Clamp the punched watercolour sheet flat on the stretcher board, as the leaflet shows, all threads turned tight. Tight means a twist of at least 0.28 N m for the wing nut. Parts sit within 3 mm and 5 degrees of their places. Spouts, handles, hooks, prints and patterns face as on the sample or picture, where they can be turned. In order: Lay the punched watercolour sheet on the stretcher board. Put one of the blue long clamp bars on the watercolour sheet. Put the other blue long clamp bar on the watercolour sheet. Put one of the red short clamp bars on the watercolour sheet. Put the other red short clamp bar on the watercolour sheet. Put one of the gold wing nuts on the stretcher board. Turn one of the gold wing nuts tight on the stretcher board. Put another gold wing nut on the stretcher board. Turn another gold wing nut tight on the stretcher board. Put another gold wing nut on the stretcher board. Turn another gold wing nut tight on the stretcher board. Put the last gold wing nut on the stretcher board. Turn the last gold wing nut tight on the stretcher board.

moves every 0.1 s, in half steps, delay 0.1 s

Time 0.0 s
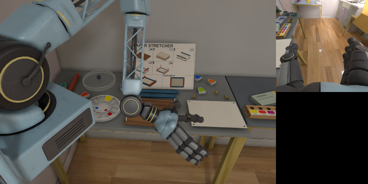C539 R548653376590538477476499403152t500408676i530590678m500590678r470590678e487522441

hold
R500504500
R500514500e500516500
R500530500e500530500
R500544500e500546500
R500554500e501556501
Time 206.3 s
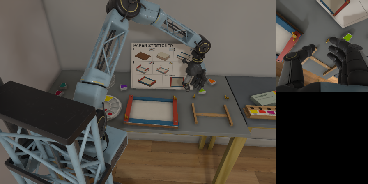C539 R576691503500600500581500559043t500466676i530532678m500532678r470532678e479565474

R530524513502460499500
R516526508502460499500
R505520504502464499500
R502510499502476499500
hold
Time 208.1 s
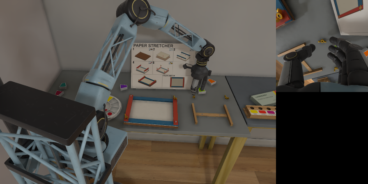C539 R583700507500600499551501586043t500466676i530532678m500532678r470532678e488571474

R500540500500498500500
R500538500
R500530500
R500522500
R500514500e500510507
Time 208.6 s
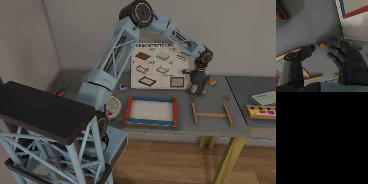C539 R583708507500600499550501587043t500466676i530532678m500532678r470532678e491575476

R500508500
hold
R500502500
hold
Rr500501500
Rt500502500i500499500m500498500r500499500
Rt500505500i500495500m500495500r500495500
hold
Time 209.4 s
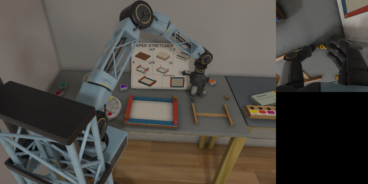C539 R583710507500600499550501587041t500467676i530531678m500531678r470531678e491576477

Rt500505500i500495500m500495500r500495500
Rt500505500i500495500m500495500r500495500
Rt500502499i500499500m500499500r500499500
Rt500505498i500499499m500498499r500499499
Rt500507498i500499499m500497499r500498499
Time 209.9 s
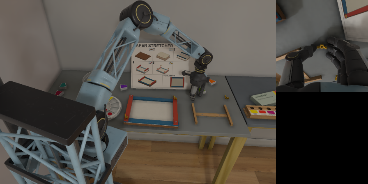C539 R583710507500600499550501587033t500470676i530525678m500527678r470525678e491576477

Rt500508498i500498499m500496499
hold
Ri500498500m500495499r500498500
Rm500494499
hold
R498498501i500499500
R498486501
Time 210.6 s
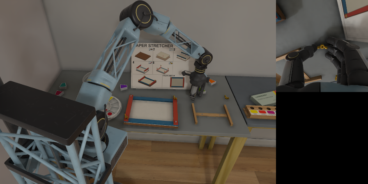C539 R583710507500600499550500587032t500473675i530523677m500528678r470522677e491576477

R500468500
R499442498502494499500i500499500m500492498r500499500
R493424498505488496500
R470412497507478492500e451426462
R444414495509470488500e430410453
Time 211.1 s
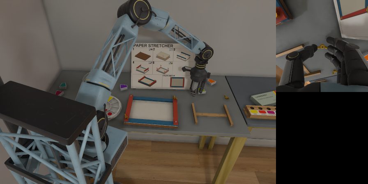C539 R582700507501600501546499589032t500473675i530522677m500528678r470522677e488569473

R412434496509464486500
R395456493509464486500
R385480493509464486500
R381492494509464486500
R380498493509464486500
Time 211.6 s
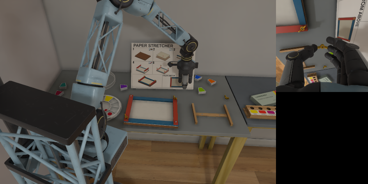C539 R558685506512598513514485598032t500473675i530521677m500528678r470521677e467543454

R380500493508464487500e447446432
R381500494504464489500e452458439
R381502494501464494500e458466447
R382500496496464498500
R384500495491464502500
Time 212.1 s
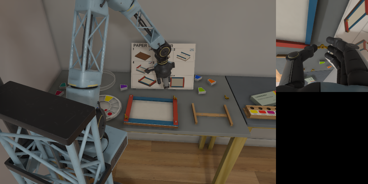C539 R530685505517596522484481597032t500473675i530521677m500528678r470521677e457533440

R383500497485464504500
R385504496482464506500
R386508498480464507500m500491498
R392516499482466509500e466502508
R407528499483466508500
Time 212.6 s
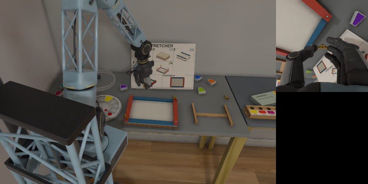C539 R500686503508599515454491588032t500473675i530521677m500528678r470521677e446529435

R427540500484464505500
R458544501484464505500
R482538503485466506500
R496524501489478506500
hold
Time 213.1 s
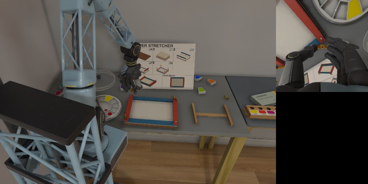C539 R484695503501600502429500571031t500473675i530521677m500528678r470521677e443533443

hold
hold
R503500500
hold
hold
